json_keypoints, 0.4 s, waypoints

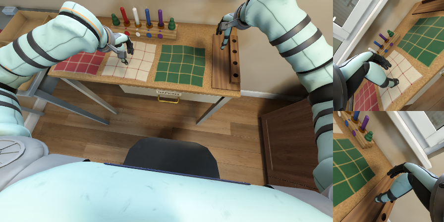R 614 -146 894, 0 0 -100, 98 17 0, 65, tips 13 0 105, 18 78 106, 3 78 105. L 483 206 901, 0 0 -100, -99 12 0, 38, tips 13 -15 105, 18 -65 105, 4 -67 105. Base. Head 7 59. Camera 167 9 1259, 31 6 -95, 12 -99 -3
{"right": {"points": [613.8, -146.4, 1014.4, 571.8, -153.9, 894.4, 655.8, -139.0, 894.4], "thumb": [12.9, 0.0, 104.6], "index": [17.7, 77.6, 105.5], "middle": [3.5, 78.4, 105.3]}, "left": {"points": [482.8, 206.2, 1020.6, 453.7, 209.9, 900.6, 511.4, 203.0, 900.5], "thumb": [12.9, -15.1, 104.6], "index": [17.6, -64.6, 105.2], "middle": [3.8, -66.8, 105.1]}, "base": [0.0, 0.0, 0.000], "head": [0.127, 1.033]}

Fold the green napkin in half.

{"right": {"points": [628.3, -131.5, 991.1, 597.2, -137.1, 871.1, 659.7, -126.0, 871.2], "thumb": [12.8, 11.6, 104.6], "index": [17.7, 68.8, 105.5], "middle": [3.5, 69.4, 105.3]}, "left": {"points": [529.6, 176.9, 1002.7, 500.4, 181.3, 882.6, 559.7, 173.1, 882.8], "thumb": [12.9, -13.2, 104.6], "index": [17.5, -65.5, 105.2], "middle": [3.8, -65.8, 105.1]}, "base": [-0.1, 0.0, 0.000]}
